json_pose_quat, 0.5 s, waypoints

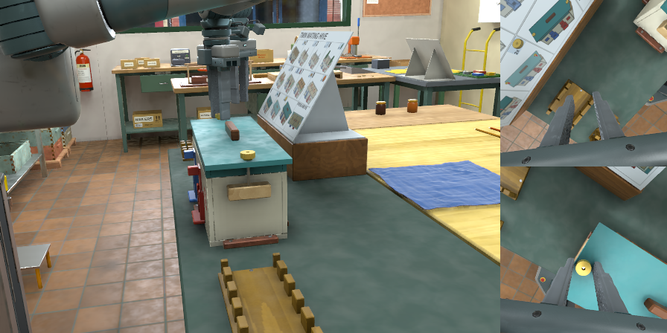R 457 25 183, 0 -1 -100, 23 -97 1, 34. L 574 217 187, 0 0 -100, -81 -59 0, 33. Base. Camera 131 -1086 393, 32 90 -29, 94 -35 -3
{"right": {"position": [0.457, 0.025, 0.183], "rotation": [0.003, 0.993, 0.114, -0.001], "gripper": 0.034}, "left": {"position": [0.574, 0.217, 0.187], "rotation": [0.002, 0.891, -0.453, 0.002], "gripper": 0.033}, "base": [0.000, 0.000, 0.000]}

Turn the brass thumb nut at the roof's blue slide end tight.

{"right": {"position": [0.457, 0.025, 0.184], "rotation": [-0.001, 0.748, 0.663, 0.000]}, "left": {"position": [0.575, 0.217, 0.187]}}
